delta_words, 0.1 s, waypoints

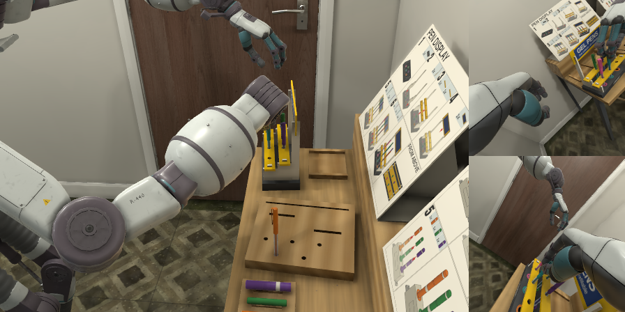R 46 620 1066, 10 93 34, 7 -35 93, 0, tips 24 59 150, 30 76 156, 6 77 156. L 46 574 1377, 12 99 -5, -92 13 38, 32, tips 23 -65 146, 30 -117 155, 6 -118 155. Base. Camera 769, -3 56 83, 100 6 0

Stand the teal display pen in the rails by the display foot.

R right 0 open 8t499491503i500503500m500503500 L right 0 tipaway 0 open 1t500501501i500500500m500500500 B500500500
